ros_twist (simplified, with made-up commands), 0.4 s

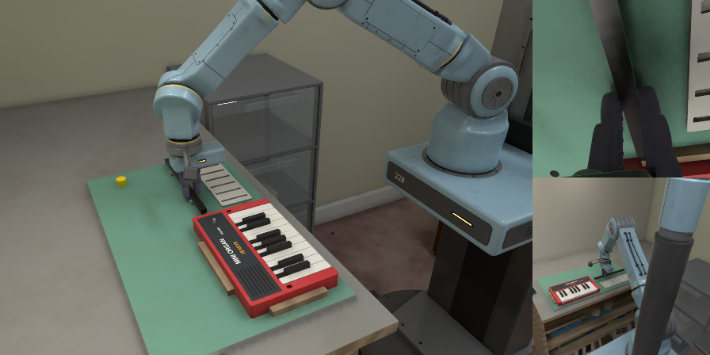R 640 -157 32, 0 1 -100, -100 -2 0, 12. Base. Camera 855 626 514, -39 -78 -49, -90 44 0

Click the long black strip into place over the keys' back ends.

twist: {linear: {x: 0.000, y: 0.000, z: 0.005}, angular: {x: 0.00, y: 0.00, z: 0.00}}
gripper: {position: 0.000}
cmd_vel: {linear: {x: 0.000, y: 0.000}, angular: {z: 0.000}}
